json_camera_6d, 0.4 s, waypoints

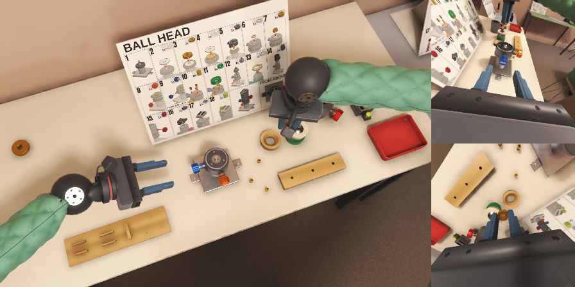R 178 -47 916, 0 38 93, -99 -13 5, 22. L -121 74 879, 89 -17 43, 34 87 -35, 45. Camera 950, 0 -37 -93
{"right": {"position": [0.178, -0.047, 0.916], "rotation": [-0.135, 0.917, -0.374, -0.991, -0.126, 0.047], "gripper": 0.022}, "left": {"position": [-0.121, 0.074, 0.879], "rotation": [0.321, -0.460, -0.828, 0.337, 0.872, -0.354], "gripper": 0.045}}

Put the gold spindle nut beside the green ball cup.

{"right": {"position": [0.225, -0.062, 0.935], "rotation": [-0.540, 0.778, -0.320, -0.842, -0.502, 0.199], "gripper": 0.009}, "left": {"position": [-0.121, 0.074, 0.879], "rotation": [0.321, -0.460, -0.828, 0.337, 0.872, -0.354], "gripper": 0.045}}
